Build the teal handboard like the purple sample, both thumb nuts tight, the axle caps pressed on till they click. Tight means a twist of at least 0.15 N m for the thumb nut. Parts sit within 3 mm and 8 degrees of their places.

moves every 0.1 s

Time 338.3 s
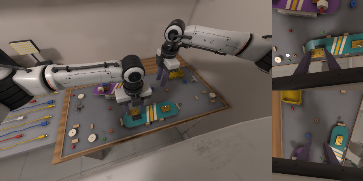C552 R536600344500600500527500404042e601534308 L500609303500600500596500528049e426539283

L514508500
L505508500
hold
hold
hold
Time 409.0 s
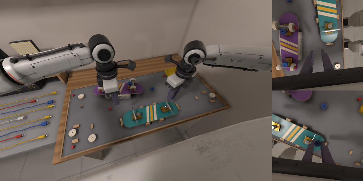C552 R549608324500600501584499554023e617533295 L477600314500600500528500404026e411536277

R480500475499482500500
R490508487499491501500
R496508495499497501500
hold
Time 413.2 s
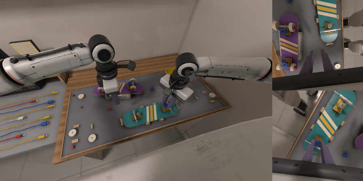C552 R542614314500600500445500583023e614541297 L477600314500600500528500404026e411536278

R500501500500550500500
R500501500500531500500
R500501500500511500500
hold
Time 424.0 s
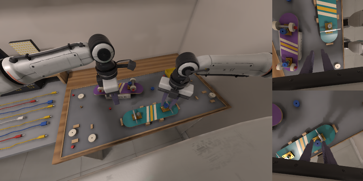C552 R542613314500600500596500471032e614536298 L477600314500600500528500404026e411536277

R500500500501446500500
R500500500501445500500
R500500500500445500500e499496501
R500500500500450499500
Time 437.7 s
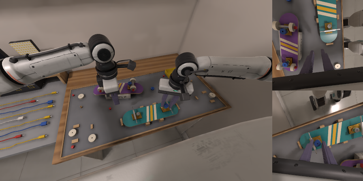C552 R542614314500600500400500509032e614539297 L477600314500600500528500404026e411536277

R500500500501446500500
R500500500500445500500
R500500500500445500500
R500500500500446500500
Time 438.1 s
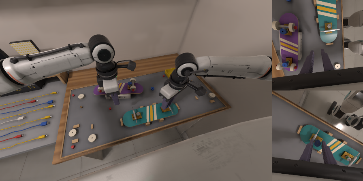C552 R542614314500600500427500432032e614539297 L477600314500600500528500404026e411536277

R500500500500446500500
R500499500500445500500e500494501
R500500500500445500500
R500500500500446500500
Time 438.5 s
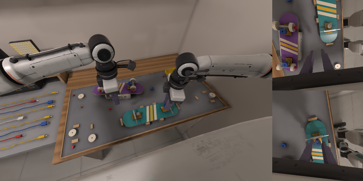C552 R542613314500600500491500400032e614537298 L477600314500600500528500404026e411536277

R500500500500446500500
R500500500500445500500
R500500500500445500500
R500500500500446500500
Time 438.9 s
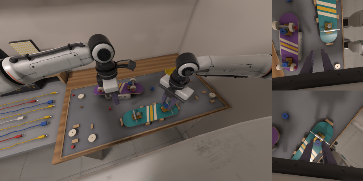C552 R542613314500600500575500434032e614537297 L477600314500600500528500404026e411536277

R500500500500446500500e499496501
R500500500500445500500
R500500500500445500500
R501500500500446499500
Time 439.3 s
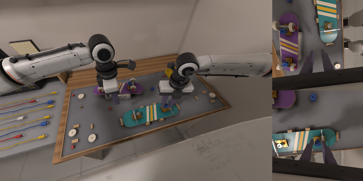C552 R542614314499600500599501512032e614536297 L477600314500600500528500404026e411536277

R500500500500446499500
R500499500500449500500e499496501
R500499500500468500500
R500500500
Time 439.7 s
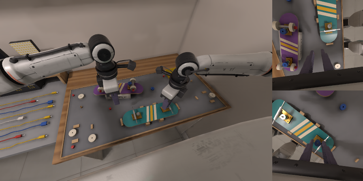C552 R542613314500600500571500570032e614535298 L477600314500600500528500404026e411536277

hold
hold
R500500500500500500482
hold
hold
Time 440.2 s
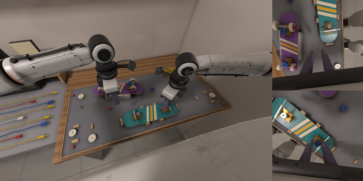C552 R542614314500600500568500573024e614535298 L477600314500600500528500404026e411536277

hold
R500500500500504500500
R500500500500524500500
R500500500500544500500
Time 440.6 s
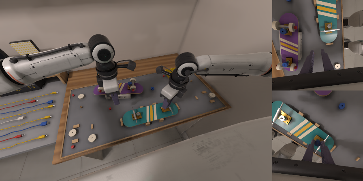C552 R542614314500600500574500568023e614536298 L477600314500600500528500404026e411536277

R500500500500553500500
R500500500500555500500e502500499
R500500500500555500500
R500500500500555500500
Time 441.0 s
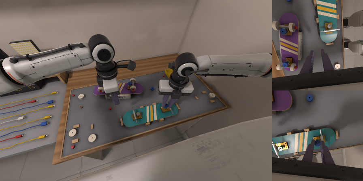C552 R542614314500600500599500484023e614536298 L477600314500600500528500404026e411536277

R500500500500555500500
R500500500500555500500e500500500
R500500500500555500500
R500500500500555500500
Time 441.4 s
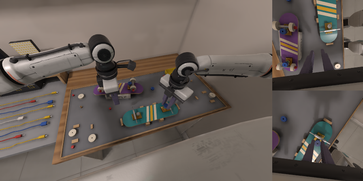C552 R542613314500600500553500415023e614537298 L477600314500600500528500404026e411536277

R500500500500555500500
R500500500500555500500
R500500500500555500500e502500499
R500500500500555500500
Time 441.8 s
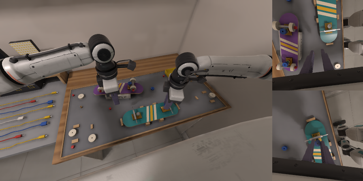C552 R542614314500600500473500404023e614538297 L477600314500600500528500404026e411536277

R500500500500555500500
R500500500500555500500
R500500500500556500500e500501500
R500500500500556500500
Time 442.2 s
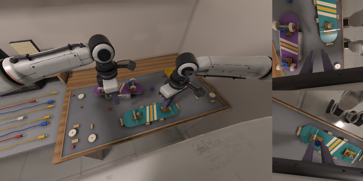C552 R542614314500600500415500447023e614539297 L477600314500600500528500404026e411536277

R500500500500555500500
R500500500500551500500
R500500500500532500500
R500500500500512500500
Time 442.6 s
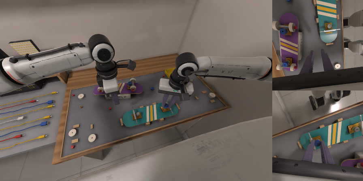C552 R542613314500600500402500521023e614540297 L477600314500600500528500404026e411536277

hold
hold
R500500500500501500515
R500500500500501500510
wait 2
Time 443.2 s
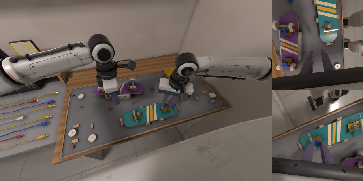C552 R542614314500600500403500525023e614540297 L477600314500600500528500404026e411536277

hold
hold
R500499500 L498500499
R500491499 L489499495
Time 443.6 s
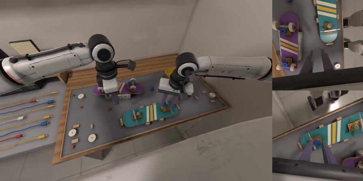C552 R542613314500600500403500526033e614540297 L477600313500600500528500404026e411536277

R499484501500498500508e501491501 L478497489
R497485509500490500500 L468495483
R495491518500481500500 L461494480
R493499524500475500500 L460495480
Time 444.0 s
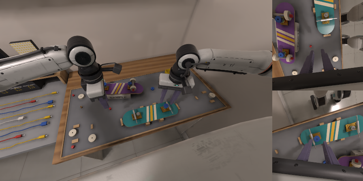C552 R541608318500600500401500511041e613538299 L463598307500600501528501404026e398536269

R492505527500471500500 L464497482
R492508528500470500500 L475504488
R493508528501470500500 L488510494
R493508528501470500500 L496508498e497500497
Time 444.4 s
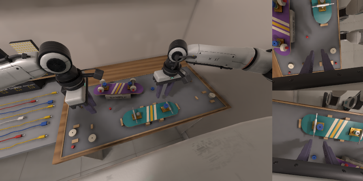C552 R537611330500600500406500466041e607539304 L452599301500600500528500404026e389537261

R492508528501470500500
R492507528501469500500
R492508528500469500500
R492508528500470500500
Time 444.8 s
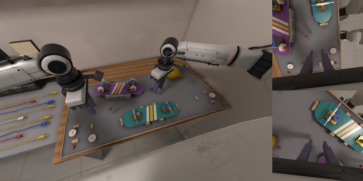C552 R534614343500600499431500427041e599541308 L452600301500600500528500404026e388536261

R493507528501470501500e484499509
R493507527501471501500
R493507524501474500500
R495511516501482500500
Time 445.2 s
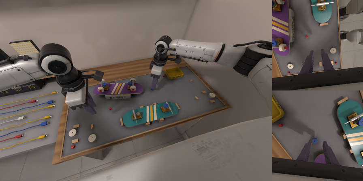C552 R530618354500600499468499405041e591541312 L452600301500600500528500404026e388536261

R498514509501491500500
R500509504501497500500
R500503501
hold
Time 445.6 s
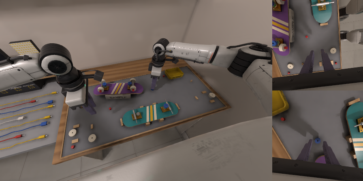C552 R530621357500600500476500403041e589543313 L452600301500600500528500404026e388536261

hold
R500511499
R499521499
R500519500
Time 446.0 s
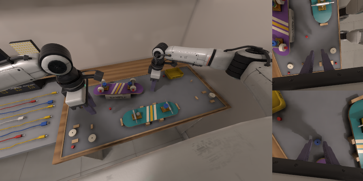C552 R530627357500600500476500403041e589545313 L452600301500600500528500404026e388536261

R500512500
R500506500
hold
hold
R500500500500500500473
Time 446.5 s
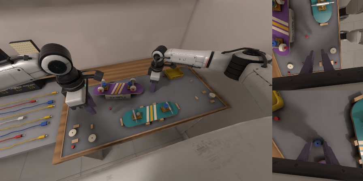C552 R530629357500600500476500403041e588546313 L452600301500600500528500404026e388536261

hold
hold
hold
hold
hold
